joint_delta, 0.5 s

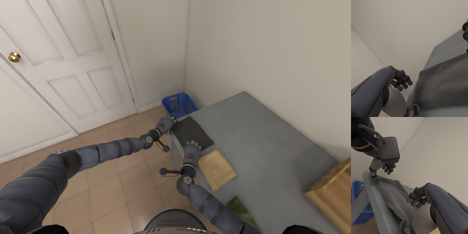R joints -4 10 -48 97 -68 -63 85, 462 -73 42, 56 -14 -82, 79 -20 58, 45, tips 14 17 124, 21 77 125, 4 77 125, -13 77 122, -28 80 109. L joints 45 26 -88 72 -64 -20 126, 612 14 41, 48 -34 -81, -66 46 -59, 45, tips 15 -17 124, 21 -77 125, 4 -77 125, -12 -78 122, -28 -79 110. Torso joints 806. Base. Head 0 50. Camera 128 0 713, 64 0 -77, 0 -100 0

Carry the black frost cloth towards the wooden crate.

R478510512642631444335509t500495500i500505500m500505500r500505500l500503500 L572601411690786397298509t500504500i500496500m500495500r500496500l500496500 B500500500
